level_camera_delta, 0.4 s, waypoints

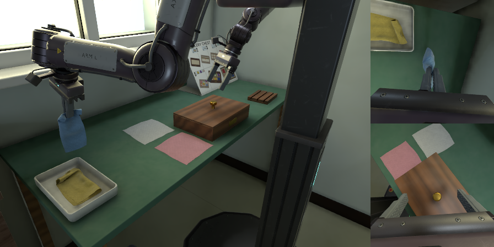R 123 298 962, -44 88 -15, -32 0 95, 110. L -364 306 687, -23 95 20, -73 -30 61, 4. Base. Camera 482, 0 45 89, 100 0 0

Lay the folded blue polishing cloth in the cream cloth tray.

R500500500500500500500 L530524555500500500502 B500500500
